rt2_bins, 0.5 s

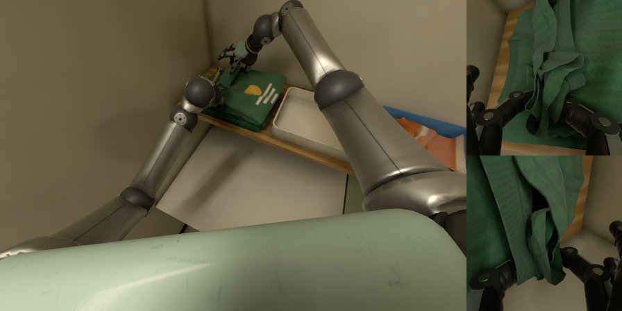R 835 -97 1232, 51 33 -79, 43 70 57, 1, tips 0 -11 143, 23 78 145, 0 7 143, -23 78 145. L 670 9 1228, 77 -13 -62, -48 -76 -43, 4, tips 0 12 143, 23 -78 145, 0 -9 143, -23 -78 145. Base. Head -6 59. Camera 124 -8 1653, 51 -6 -86, -11 -99 0

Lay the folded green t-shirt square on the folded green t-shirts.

0 130 131 130 128 128 128 197 128 87 144 128 144 119 128 178 154 128 143 119 130 131 130 128 128 128 196 128 169 143 128 113 119 128 79 153 128 112 119 128 128 128 128 128
